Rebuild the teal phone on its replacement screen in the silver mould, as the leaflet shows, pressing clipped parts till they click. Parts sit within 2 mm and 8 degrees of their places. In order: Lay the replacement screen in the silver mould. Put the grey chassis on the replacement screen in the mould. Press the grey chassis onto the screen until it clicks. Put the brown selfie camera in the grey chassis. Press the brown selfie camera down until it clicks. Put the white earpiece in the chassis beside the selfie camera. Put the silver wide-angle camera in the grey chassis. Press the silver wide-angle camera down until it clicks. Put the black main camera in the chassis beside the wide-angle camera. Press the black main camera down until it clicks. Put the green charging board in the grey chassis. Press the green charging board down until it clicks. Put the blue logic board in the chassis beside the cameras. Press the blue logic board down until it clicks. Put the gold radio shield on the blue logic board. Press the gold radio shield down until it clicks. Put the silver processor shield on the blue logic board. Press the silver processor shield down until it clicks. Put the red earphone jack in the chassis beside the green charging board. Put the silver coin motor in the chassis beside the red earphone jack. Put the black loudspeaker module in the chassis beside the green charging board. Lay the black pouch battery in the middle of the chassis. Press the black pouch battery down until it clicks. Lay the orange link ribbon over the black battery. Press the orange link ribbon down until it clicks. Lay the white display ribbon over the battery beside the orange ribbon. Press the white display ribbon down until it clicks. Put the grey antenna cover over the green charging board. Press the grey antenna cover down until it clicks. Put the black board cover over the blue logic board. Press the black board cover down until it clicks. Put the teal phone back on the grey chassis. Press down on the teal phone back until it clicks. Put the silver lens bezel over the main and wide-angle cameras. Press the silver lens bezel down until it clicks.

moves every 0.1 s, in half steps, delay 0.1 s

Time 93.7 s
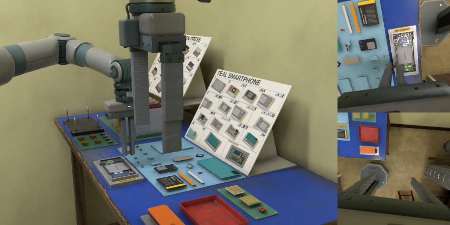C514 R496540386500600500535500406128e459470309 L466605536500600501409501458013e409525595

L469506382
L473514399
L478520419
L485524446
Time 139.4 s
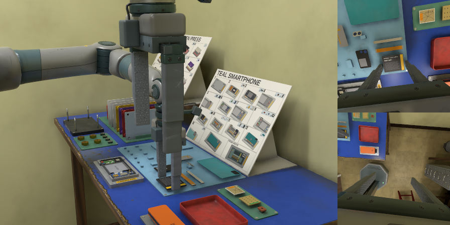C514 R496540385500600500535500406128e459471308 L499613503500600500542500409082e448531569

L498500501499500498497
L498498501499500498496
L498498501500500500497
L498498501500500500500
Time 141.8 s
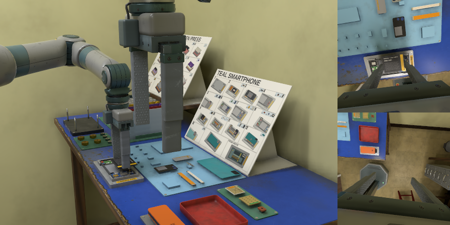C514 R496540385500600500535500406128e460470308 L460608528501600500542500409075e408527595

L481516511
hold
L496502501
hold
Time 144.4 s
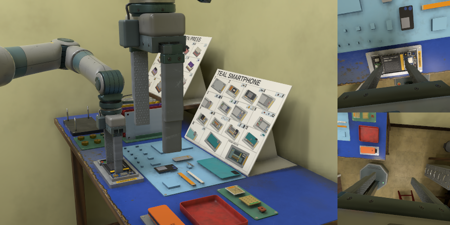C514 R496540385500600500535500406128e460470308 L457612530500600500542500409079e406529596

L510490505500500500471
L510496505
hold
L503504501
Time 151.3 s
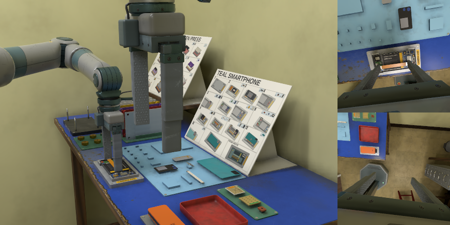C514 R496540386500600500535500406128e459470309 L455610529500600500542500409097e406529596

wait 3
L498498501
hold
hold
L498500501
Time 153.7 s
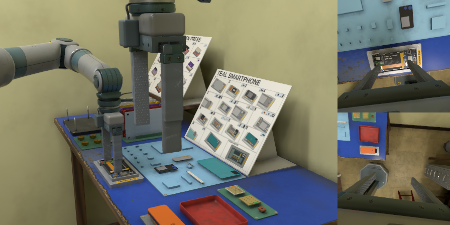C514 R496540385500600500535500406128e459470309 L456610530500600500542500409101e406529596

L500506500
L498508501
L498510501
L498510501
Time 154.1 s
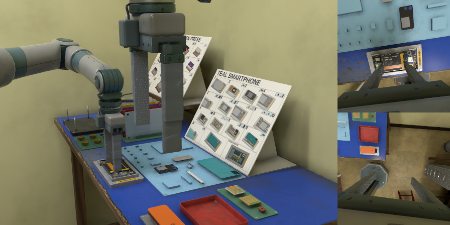C514 R496540385500600500535500406128e459470309 L456611530500600500542500409071e406530596

L498514501
hold
hold
hold
hold
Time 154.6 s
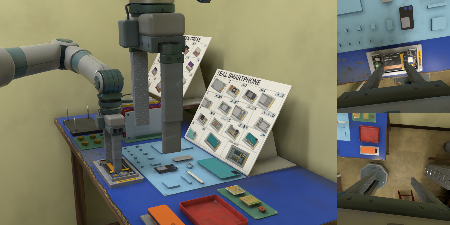C514 R496540385500600500535500406128e460470309 L456611530500600500542500409071e406530596

hold
L498498501e502494499
L504484499e506486498
L531472491e528476490
L562464483
L595468475
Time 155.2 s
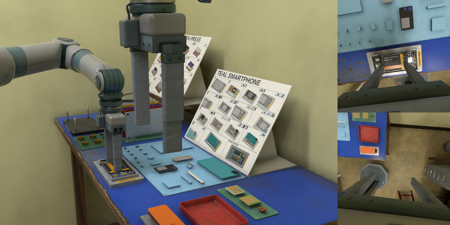C514 R496540386500600500535500406128e460470308 L458610530500600500542500409071e409527595

L614478469500500500539
L626488467
L632494467
L632496467e601500437
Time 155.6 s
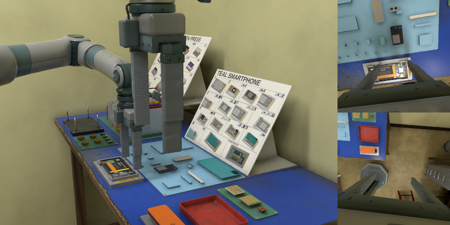C514 R496540385500600500535500406128e460469308 L476606525499600500542500409110e424526588

L632498467e596498435
L632498467
L632498467
L627502468
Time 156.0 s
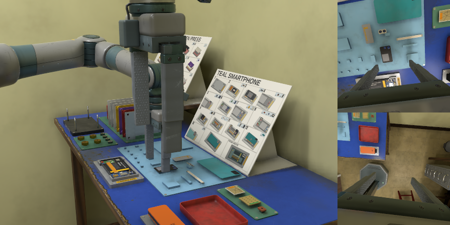C514 R496540385500600500535500406128e460470308 L496606520498600500542500409110e438526578

L618506469
L599516474
L578524481
L549528489
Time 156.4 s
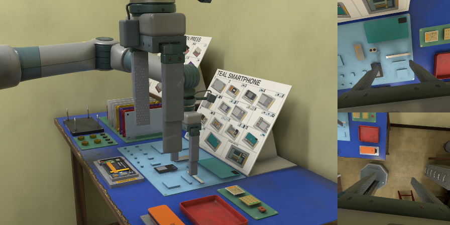C514 R496540385500600500535500406128e459470308 L514608515498600500542500409110e450528567

L526526495
L510518499
hold
hold
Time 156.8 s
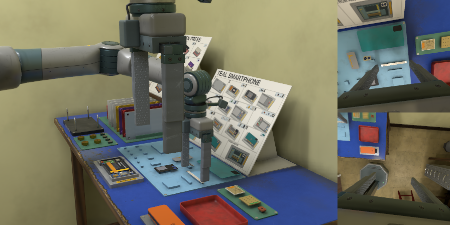C514 R496540385500600500535500406128e459470308 L519612514499600500542500409110e452531565

hold
hold
L498504501499500498497
L498508501
L498512501
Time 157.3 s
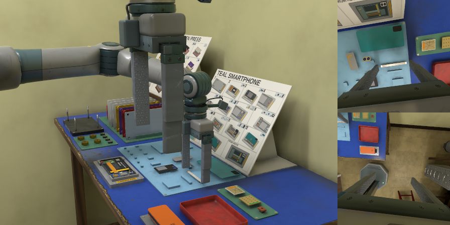C514 R496540385500600500535500406128e459470308 L519612514500600500542500409110e452531565

L498510501
L498508501e506500494
L498504501500500500497
hold
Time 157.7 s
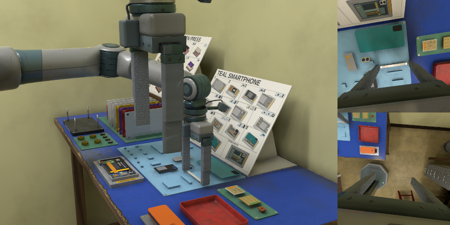C514 R496540385500600500535500406128e460470308 L519614514500600500542500409104e452532565

hold
hold
L498498501500500500497
L498498501500500500496
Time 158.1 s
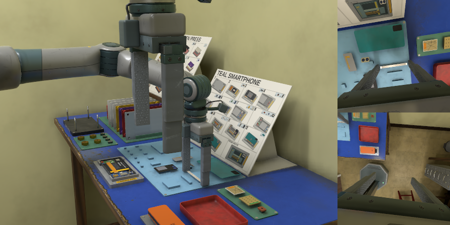C514 R496540385500600500535500406128e460470308 L519614514500600500542500409101e452531565

L498498501500500500497
hold
L498498501500500500497
hold
hold
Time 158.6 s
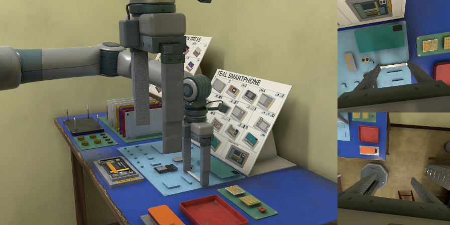C514 R496540385500600500535500406128e460470308 L519614514500600500542500409098e452531564

hold
L494482502
L486466503
L457450511
L422448521
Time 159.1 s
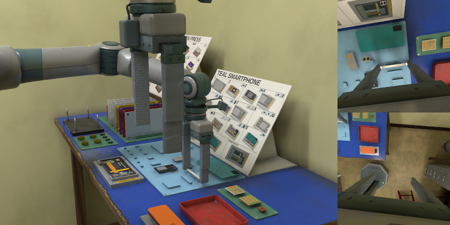C514 R496540385499600500535500406128e460470308 L518611514500600500542500409098e451529566

L389458533
L367472538e414478581
L356486542
L349494542
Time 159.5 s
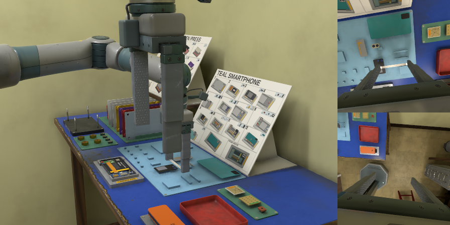C514 R496540385499600500535501406128e459470308 L500606519501600500542500409098e439526577

L348496543
L347500541
L351502541
L359506539e393500557
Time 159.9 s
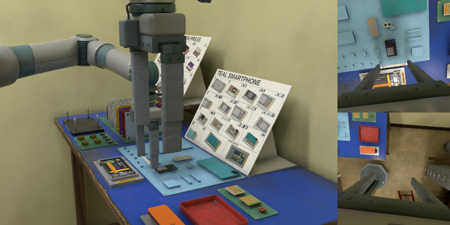C514 R496540385499600500535501406128e459470308 L478605526501600500542500409098e422526589

L374512533e404504546
L395520528
L427524517
L456528509
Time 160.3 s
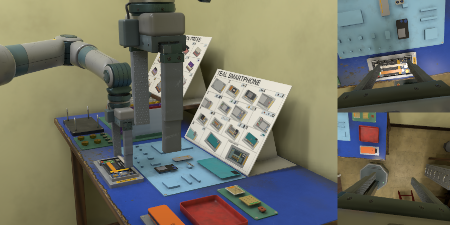C514 R496540385500600500535500406128e460470308 L461608530500600500542500409098e408527596

L478520503
hold
hold
hold
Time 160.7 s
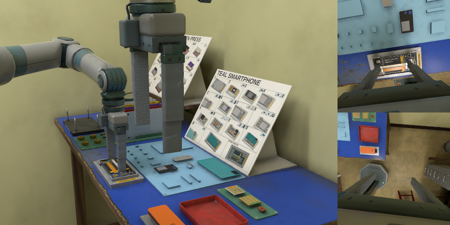C514 R496540385500600500535500406128e460470308 L458610531500600500542500409098e406528596

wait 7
L498502501
L498504501
L498506501
hold
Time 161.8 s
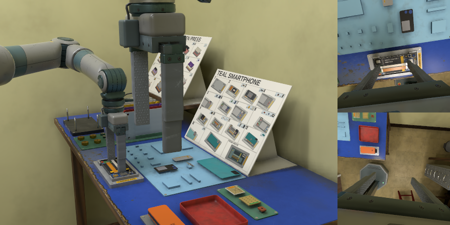C514 R496540385500600500535500406128e460470308 L458611531500600500542500409098e406529596

hold
L497500499500500500504
hold
hold
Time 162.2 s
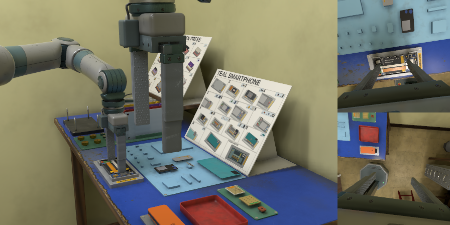C514 R496540385500600500535500406128e460470308 L458611531500600500542500409102e406529596

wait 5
L500496500
L497492499
L492492496
L486492496499500498470
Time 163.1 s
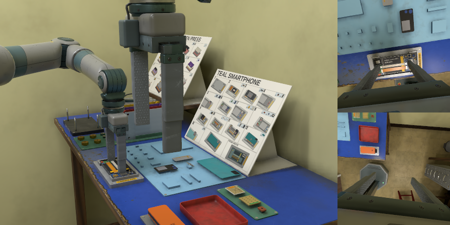C514 R496540385500600500535500406128e460470308 L458611531499600500542500409102e406528596

L486498496
hold
L493504498
L497504499
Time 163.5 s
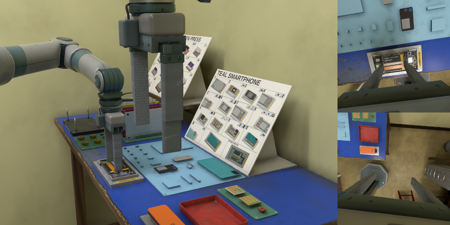C514 R496540385500600500535500406128e460470308 L457611530500600500542500409072e405529597

L497508499
L497508499
L497510499
L497514499
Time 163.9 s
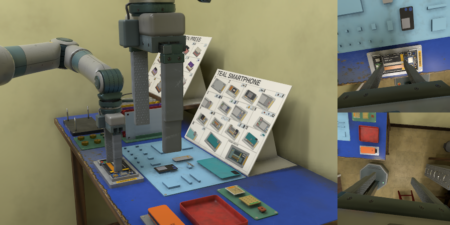C514 R496540385500600500535500406128e460470308 L457611530501600500542500409072e405529597

hold
hold
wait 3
L500498500
L508484504500500500500
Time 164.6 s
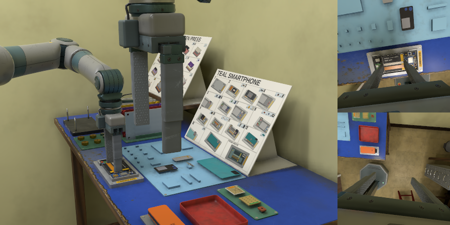C514 R496540385500600500535500406128e460470308 L457611530500600500542500409072e406529597

L535474515
L567466528500500500472
L599470540e537480485
L618480548e552484478
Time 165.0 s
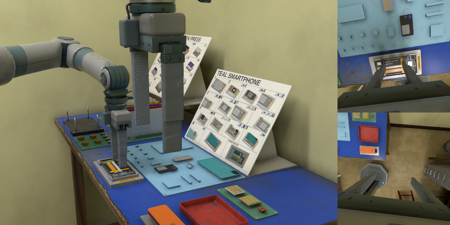C514 R496540385500600500535500406128e460470308 L464608533500600500542500409044e408527596

L629488553e555492476
L633494553e562498472
L634496555e565502469
L632500556e572500462
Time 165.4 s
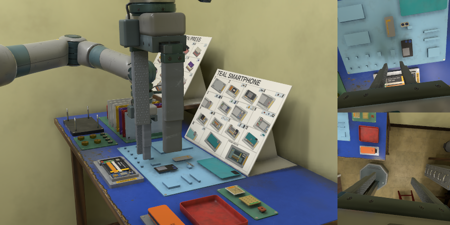C514 R496540386500600500535500406128e460470308 L485607542499600499542500409044e417526592

L629502553
L621506549
L604512542
L584520534
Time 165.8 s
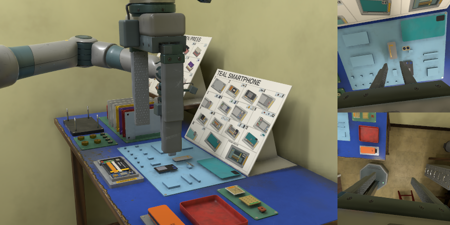C514 R496540385500600500535500406128e459470308 L503607549499600499542500409044e428527586

L555526523
L532526514
L513520508
hold
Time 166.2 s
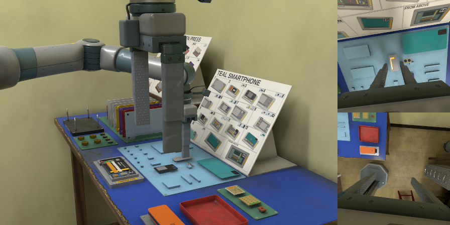C514 R496540385500600500535500406128e459470308 L511611552499600500542500409044e432530583

hold
hold
hold
L497504499500500500497
L497508499500500500496
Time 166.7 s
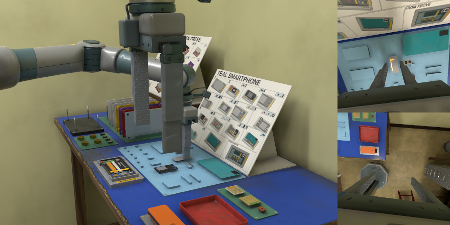C514 R496540385500600500535500406128e459470308 L511612552500600500542500409042e432530583

L497512499500500500497
L498510501
L498508501
hold
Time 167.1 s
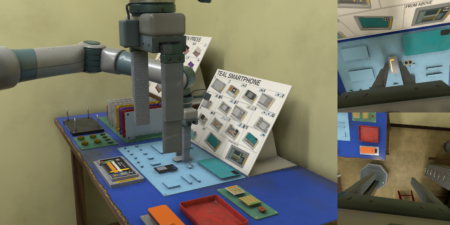C514 R496540385500600500535500406128e459470308 L511614552500600500542500409038e433531582

hold
hold
L497500499500500500497
L497500499500500500496
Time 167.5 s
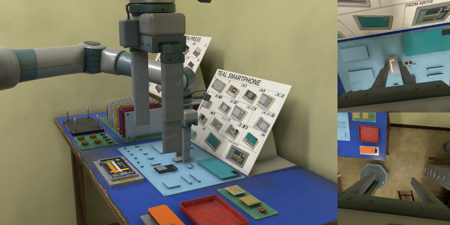C514 R496540385500600500535500406128e459470308 L511614552500600500542500409038e433531582

L498500501500500500497
L498498501
L498498501499500498497
hold
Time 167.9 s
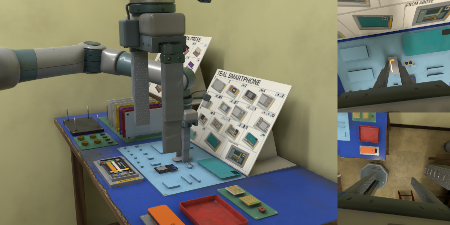C514 R496540385500600500535500406128e459470308 L511615552500600500542500409030e433532582

hold
hold
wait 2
L496484499
L489468500
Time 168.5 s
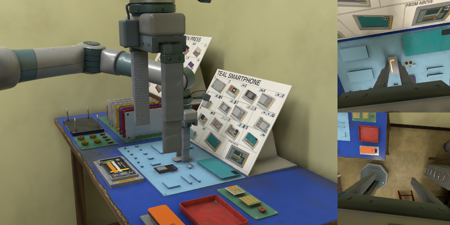C514 R496540385500600500535500406128e459470308 L511614552500600500542500409030e432532583

L464452494e478470516
Re505496502 L431446490
L395454484e430470543
L373472481e415480549
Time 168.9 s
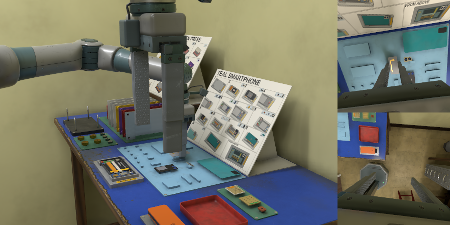C514 R496540385500600500535500406128e460470308 L505608551501600500542500409030e426527587

L359484477
L354492477
L350498476
L352498476
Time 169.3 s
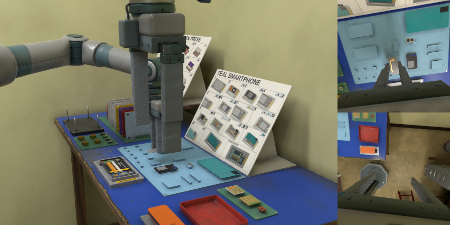C514 R496540385500600500535500406128e459470308 L485606548501600500542500409030e411526594

L354502477e407502532
L363504478
L379512481
L401518484
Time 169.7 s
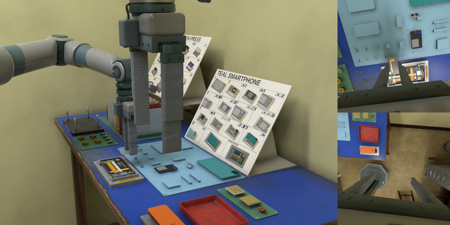C514 R496540385499600500535500406128e460470308 L464606545501600500542500409030e397526599

L430524488
L459524491
L479518495501500502500
L490510497
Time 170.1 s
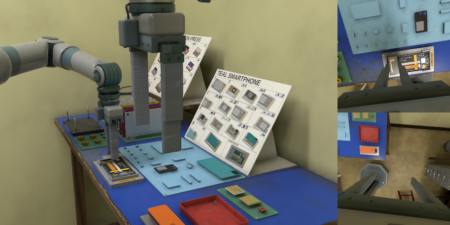C514 R496540386500600500535500406128e460470308 L453609543501600500542500409030e392529600

hold
hold
hold
hold
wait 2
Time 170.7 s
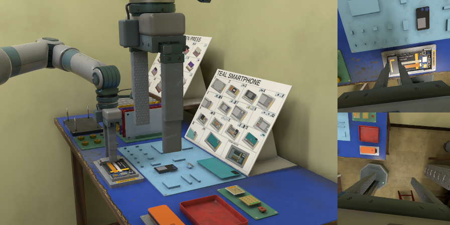C514 R496540386500600500535500406128e460470308 L453610543500600500542500409030e392529600

hold
hold
hold
L500500500
L500504500
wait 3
L497500499500500500504
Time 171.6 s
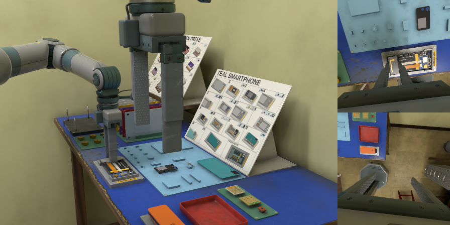C514 R496540386500600500535500406128e460470308 L453611543500600500542500409030e392529600

hold
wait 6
L499496498
L497492499
hold
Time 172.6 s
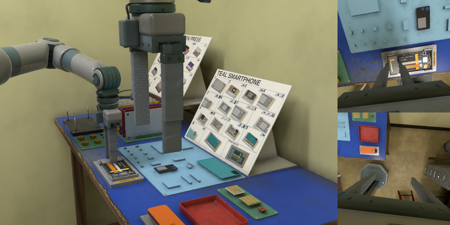C514 R496540386500600500535500406128e460470308 L453611543500600500542500409034e392529600

L498492501500500500466
L498498501
hold
L498504501
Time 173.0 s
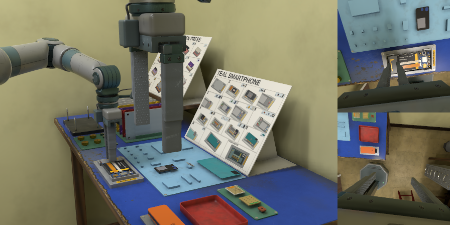C514 R496540386500600500535500406128e460470308 L453610543500600500542500409000e392529600

L497504499
L499508498
L499512498
L499516498
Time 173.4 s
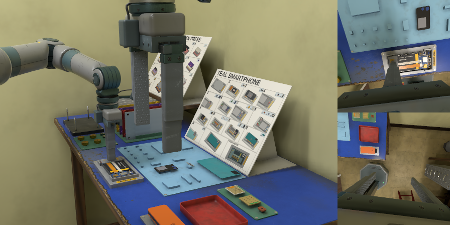C514 R496540386500600500535500406128e460470308 L453611543500600500542500409000e392529600

L498518501
L498520501
hold
hold
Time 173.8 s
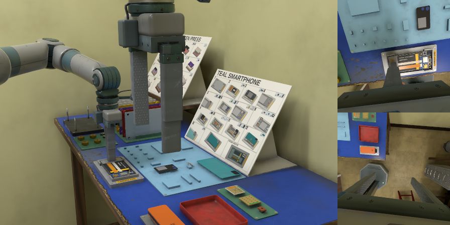C514 R496540385500600500535500406128e460470309 L453611543500600501542500409000e392529600

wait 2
L497502499
L504490499
L533480491e533484493
L567472481e566480483
L600472471e598478472
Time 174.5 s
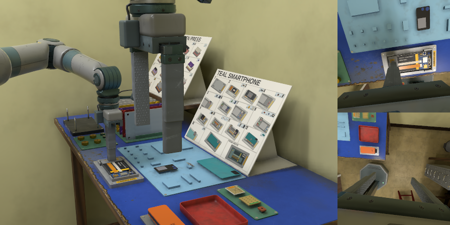C514 R496540386500600500535500406128e460470309 L455610543500600500542500409000e396528599

L619480465500500500540e616486462
L629490463499500498540e621490453
L633496462499498498540
L629500463499498498524
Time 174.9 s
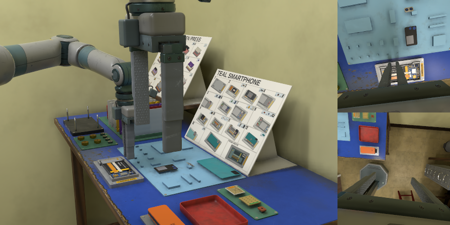C514 R496540385500600500535500406128e460469308 L473607538499600500542500409040e413526593

L621504464
L604512470
L585518477
L556522485
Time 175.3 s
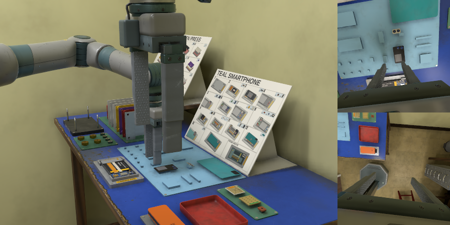C514 R496540385500600500535500406128e460469308 L491608533499600500543500410055e428527586

L533522491
L514516497
hold
hold
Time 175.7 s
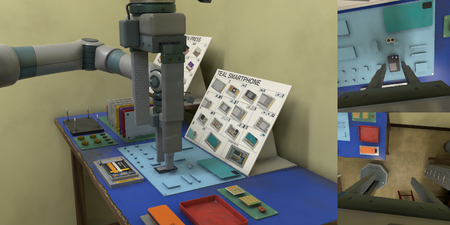C514 R496540385500600500535500406128e460469308 L497612531500600500543500410055e431529583

hold
L498500501
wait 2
L497504499500500500497
L497508499500500500496
